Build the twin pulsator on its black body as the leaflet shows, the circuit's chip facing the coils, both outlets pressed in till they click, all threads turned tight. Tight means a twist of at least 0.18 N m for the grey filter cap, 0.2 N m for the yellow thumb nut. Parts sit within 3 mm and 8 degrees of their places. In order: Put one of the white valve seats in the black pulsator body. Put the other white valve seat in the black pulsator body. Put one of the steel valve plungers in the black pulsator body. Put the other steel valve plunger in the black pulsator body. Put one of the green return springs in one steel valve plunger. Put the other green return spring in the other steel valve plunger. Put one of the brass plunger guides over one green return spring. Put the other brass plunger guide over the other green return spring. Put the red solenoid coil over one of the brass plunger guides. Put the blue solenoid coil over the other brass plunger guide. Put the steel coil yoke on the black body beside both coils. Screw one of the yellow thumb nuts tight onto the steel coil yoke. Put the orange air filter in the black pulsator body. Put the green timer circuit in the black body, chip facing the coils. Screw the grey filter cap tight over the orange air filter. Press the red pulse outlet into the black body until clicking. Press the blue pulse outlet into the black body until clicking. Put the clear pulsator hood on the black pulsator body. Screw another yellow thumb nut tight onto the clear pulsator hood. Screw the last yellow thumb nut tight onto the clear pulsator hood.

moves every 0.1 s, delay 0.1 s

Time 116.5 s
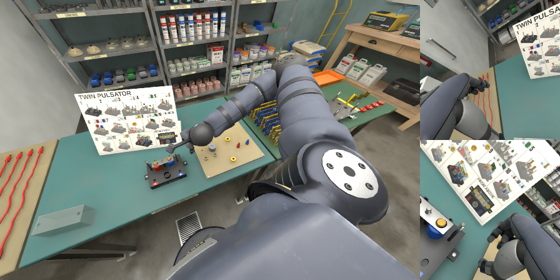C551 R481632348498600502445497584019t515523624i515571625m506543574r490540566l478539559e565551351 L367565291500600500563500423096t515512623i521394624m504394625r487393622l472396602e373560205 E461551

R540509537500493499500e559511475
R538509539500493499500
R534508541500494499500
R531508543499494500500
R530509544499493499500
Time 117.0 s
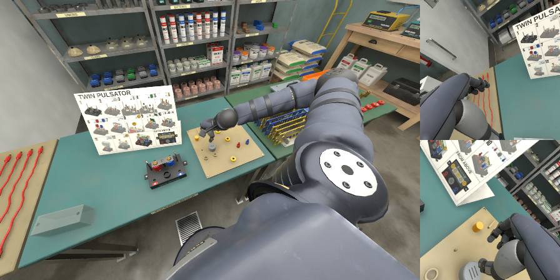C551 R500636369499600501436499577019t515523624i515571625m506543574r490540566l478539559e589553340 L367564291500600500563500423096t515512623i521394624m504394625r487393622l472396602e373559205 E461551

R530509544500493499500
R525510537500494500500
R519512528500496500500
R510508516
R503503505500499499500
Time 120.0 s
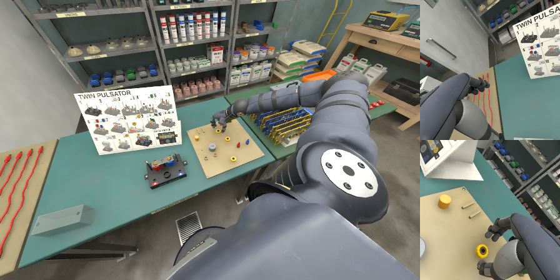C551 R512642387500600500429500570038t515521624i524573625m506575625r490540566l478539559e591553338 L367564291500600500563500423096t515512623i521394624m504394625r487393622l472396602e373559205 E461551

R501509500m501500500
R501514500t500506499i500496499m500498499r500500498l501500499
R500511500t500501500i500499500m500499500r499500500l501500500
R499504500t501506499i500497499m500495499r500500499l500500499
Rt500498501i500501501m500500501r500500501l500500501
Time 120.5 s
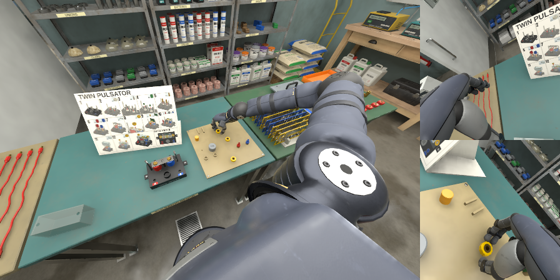C551 R513647387500600500429500570031t515525624i524570625m506571625r490540565l479539559e589554339 L367564291500600500563500423096t515512623i521394624m504394625r487393622l472396602e373559205 E461551

Rt500498500
Rt500502501i500498501m500497501
Rt500505500i500494500m500495500
Ri500493500m500494500
Rt500506500i500493500m500494500
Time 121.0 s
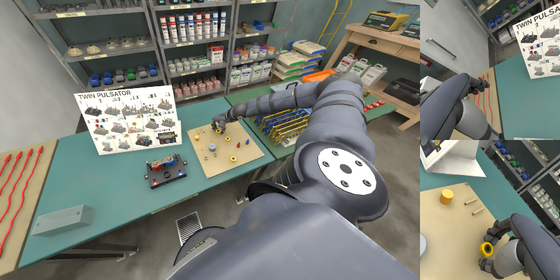C551 R512647387500600500429500570024t515528625i524566626m506566626r490540566l479539560e589554340 L367564291500600500563500423096t515512623i521394624m504394625r487393622l472396602e373559205 E461551

Rt499500500i500493500m500494500
Rt500503499i500497499m500498499
Rt501510497i499497498m500497498r500500498l500500498
Rt502517495i499496498m500496497r500500497l501500497
R500498500t502516495i499494498m499495497
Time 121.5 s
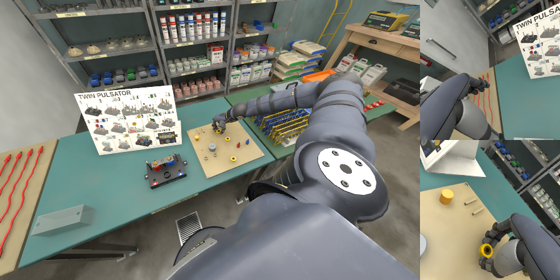C551 R512647387500600500429500570020t515528624i524563625m507564625r490540565l479539559e589554340 L367564291500600500563500423096t515512623i521394624m504394625r487393622l472396602e373559205 E461551

R497487497i499492498m499493497r500500497l501501497
R492477493t501514496r500500497
R479475481l500500498
R467479470r500500497l500500498
R460482465
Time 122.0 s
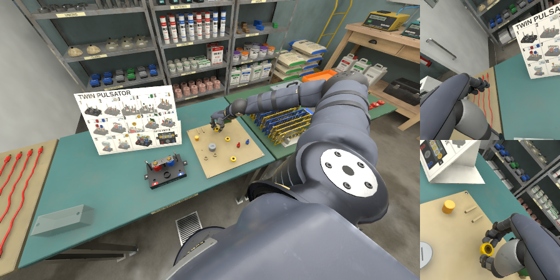C551 R506638382500600500429500570018t515530624i524562626m506564625r490540561l479539555e589553339 L367564291500600500563500423096t515512623i521394624m504394625r487393622l472396602e372559205 E461551

R459483465r500501497l500501498
R460483464
R460483464
R460483464r499501498l500501498
R460483465e464495517
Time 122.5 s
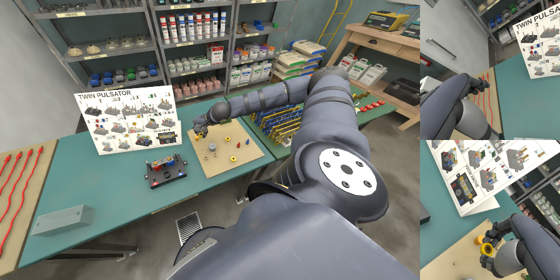C551 R485629362500600500429500570018t515530624i524562626m506564625r490541558l479540553e576552347 L367564291500600500563500423096t515512623i521394624m504394625r487393622l472396602e372559205 E461551

R460483465e459494517
R460482465t502514496r500502499e456492515
R461483464e451494512
R460483464e449494510
R460485464e447493507
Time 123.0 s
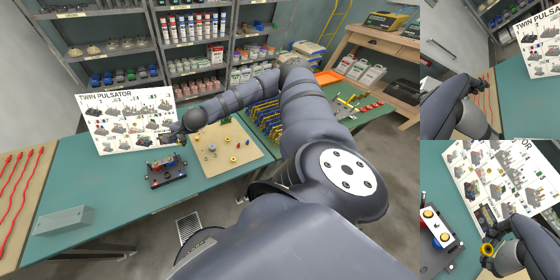C551 R464620343500600500429500570018t515530624i524562626m506564625r490543556l478541551e552549354 L367564291500600500563500423096t515512623i521394624m504394625r487393622l472396602e372559205 E461551

R461488466
R471505473
R481519483
R492517492
R498507498
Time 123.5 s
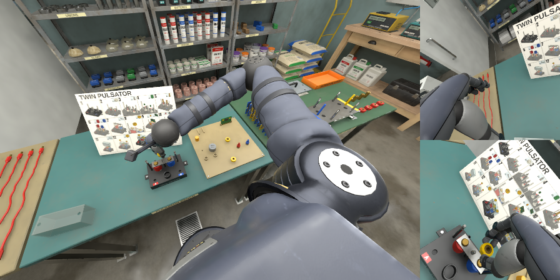C551 R449622329501600500429501570018t515530624i524562626m506564625r490543556l478541551e532552354 L367565291500600500563500423096t515512623i521394624m504394625r487393622l472396602e373560205 E461551

hold
hold
R501507500499500502500
R501514500499500504500
R502515500
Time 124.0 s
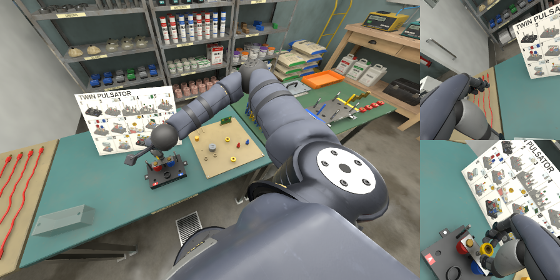C551 R449625329499600499429500570018t515530624i524562626m506564625r490543556l478541551e533555354 L367565291500600500563500423096t515512623i521394624m504394625r487393622l472396602e373560205 E461551

R501510500
R500507500
R500506500500503500500
R500504500500521500500
R500501500500537500500
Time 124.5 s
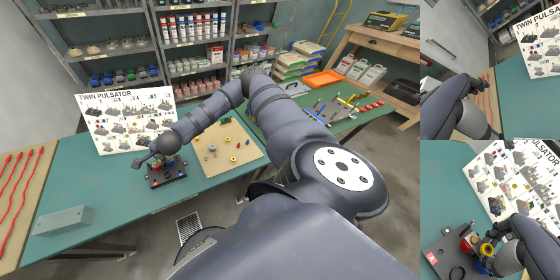C551 R449630329497600499433499574018t515530624i524562626m506564625r490543556l478541551e530558353 L367565291500600500563500423096t515512623i521394624m504394625r487393622l472396602e373560205 E461551

R500500499500529500500i498492497l500501500
R500500499500512500500
hold
hold
R499499504500499498500t502510497i499494498m500494498
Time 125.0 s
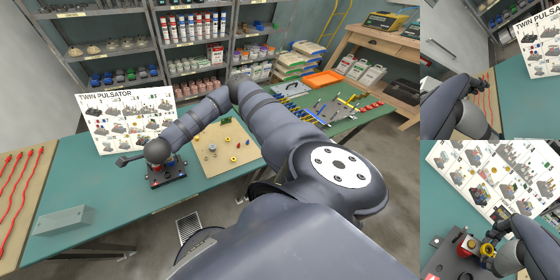C551 R448630329496600500461499592018t515530624i524562625m506564625r490543556l478542551e523561352 L367565291500600500563500423096t515512623i521394624m504394625r487393622l472396602e373560205 E461551

R495499508500499496500t500503499i499498499m500498499
R488499509t499500500i500501500m500501500
R481499509t500501500i500504501m500504501
R481500514t502503499i501506501m500506501
R487500520t501504499i500506500m500506500
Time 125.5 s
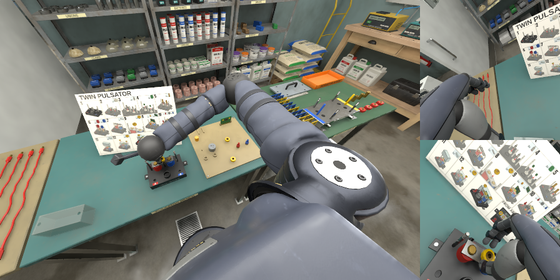C551 R443630332500600500460500592028t514521625i524563625m506565625r490543556l478542551e519561351 L367565291500600500563500423096t515512623i521394624m504394625r487393622l472396602e372560205 E461551

R500499521t500501499i500508500m500506500r500498503l501498503
R512499518t499499499r500496505l501497504
R520500510t499497500r500499505l500499504
R522500502t496496500r500499503l500499502
R518501491t495493501r500500502l500500502
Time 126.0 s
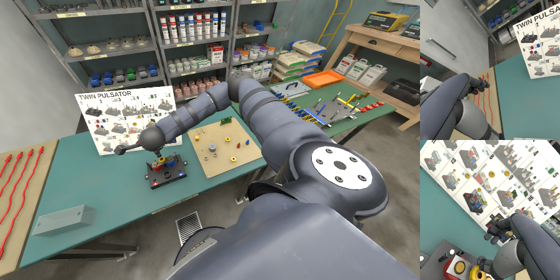C551 R446629340500600500460500592030t518527623i524572625m506572625r490541561l478540555e527559353 L367565291500600500563500423096t515512623i521394624m504394625r487393622l472396602e373560205 E461551

R511501483t496491501r500500502
R499500480t498493501r500500502l501500502
R489500481t500494501r500500502
R482500489t501497501r500500502l500500502
R479500499t503500500r500500502l500500502
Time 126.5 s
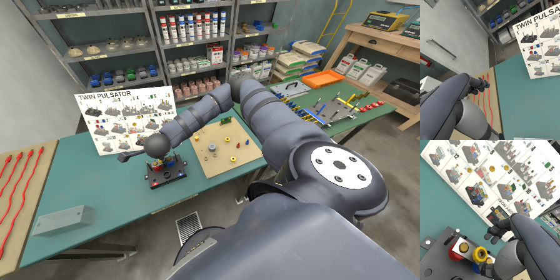C551 R447630332500600500460500592040t512517624i524572625m506572625r490541564l479539557e522561352 L367565291500600500563500423096t515512623i521394624m504394625r487393622l472396602e373560205 E461551

R483500509t503504500r500500502
R491500517t502505500
R502500520t501506500
R511500518t499506499
R519500511
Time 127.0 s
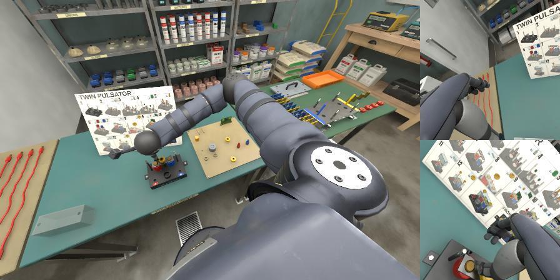C551 R442630338500600500460500592037t520519625i524572625m506572625r490541566l478539559e523560352 L367565291500600500563500423096t515512623i521394624m504394625r487393622l472396602e373560205 E461551

R524500502t493502499
R521501491t493498500
R513501483t495495501
R499501480t499495501e488499498
R489501482e480501496
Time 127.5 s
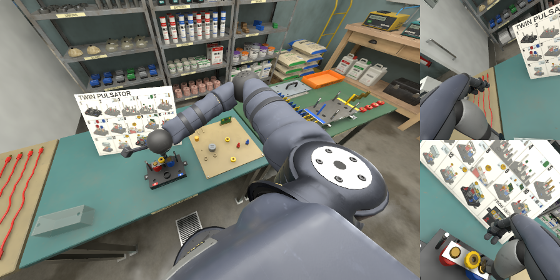C551 R450630335500600500460500592033t513524624i524572625m506572625r490541566l478539559e526560353 L367565291500600500563500423096t515512623i521394624m504394625r487393622l472396602e372560205 E461551

R481500490t503497501e478501495
R478499498t506499500
R482499509t507502500
R489499518t506505500
R500500520t503505500
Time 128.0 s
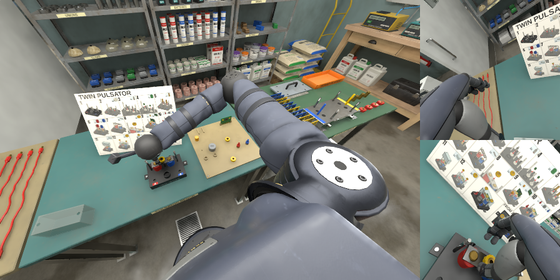C551 R442629334500600500460500592039t516517625i524572625m506572625r490541566l478539559e520559351 L367565291500600500563500423096t515512623i521394624m504394625r487393622l472396602e373560205 E461551

R511501518t500505499
R519500510t498503499
R523500502t495501500
R520500492t493497501
R513501483t493494501
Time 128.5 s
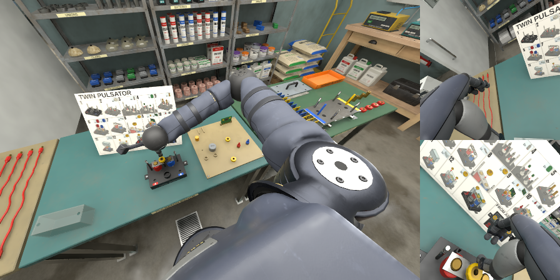C551 R448629339500600500460500592028t519529623i524572625m506572625r490541566l478539559e528558353 L367565291500600500563500423096t515512623i521394624m504394625r487393622l472396602e373560205 E461551

R500501479t495491501
R491502480t499490501
R490501486t502491501
Rt505495501
Rt505499501
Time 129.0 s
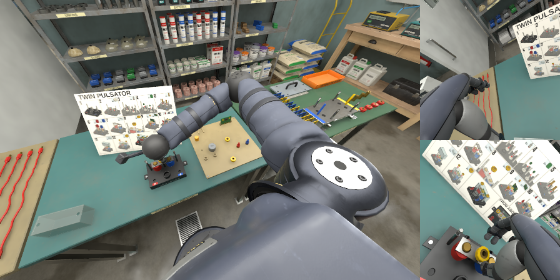C551 R448630332500600500460500592039t512518624i524572625m506572625r490541566l478539559e523560352 L367565291500600500563500423096t515512623i521394624m504394625r487393622l472396602e373560205 E461551

Rt503502500
Rt501504500
hold
R495500500t500503500
R486499501
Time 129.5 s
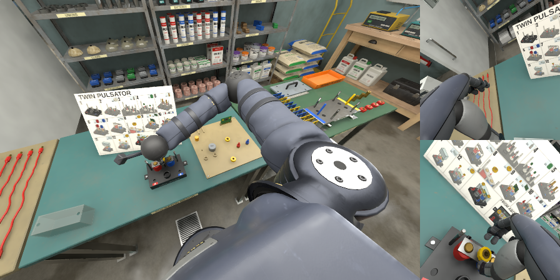C551 R448630332500600500460500592037t515519625i524572625m506572625r490541566l478539559e522560352 L367565291500600500563500423096t515512623i521394624m504394625r487393622l472396602e373560205 E461551

R482498506t501503499
R485499514t503505499
R494500519t502507499
R506500520t500508499
R516500516t498507499
